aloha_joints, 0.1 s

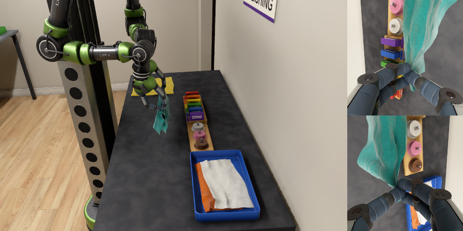R joints 0 -33 126 -2 -102 -14, 304 -207 198, 50 13 -86, 83 21 51, 0, tips 0 -9 143, 12 -1 146, -12 1 145. L joints -64 -13 113 9 -102 80, 260 -30 198, 50 13 -86, -83 -21 -52, 0, tips 0 8 145, 12 -1 146, -12 -1 146. Torso joints 837. Base. Camera 581 -1164 737, -20 84 -50, 98 21 -5
[-1.123, -0.235, 1.975, 0.156, -1.772, 1.399, 0.00, 0.000, 0.008, 0.145, 0.012, -0.001, 0.146, -0.012, -0.001, 0.146, -0.007, -0.574, 2.204, -0.040, -1.785, -0.246, 0.00, 0.000, -0.009, 0.143, 0.012, -0.001, 0.146, -0.012, 0.001, 0.145, 0.837, 0.000, 0.000, 0.000]

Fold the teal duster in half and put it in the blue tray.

[-1.123, -0.235, 1.975, 0.156, -1.772, 1.399, 0.00, 0.000, -0.019, 0.127, 0.012, 0.021, 0.133, -0.012, 0.021, 0.134, -0.008, -0.575, 2.204, -0.041, -1.783, -0.245, 0.00, 0.000, 0.016, 0.129, 0.012, -0.021, 0.134, -0.012, -0.020, 0.134, 0.837, 0.000, 0.000, 0.000]
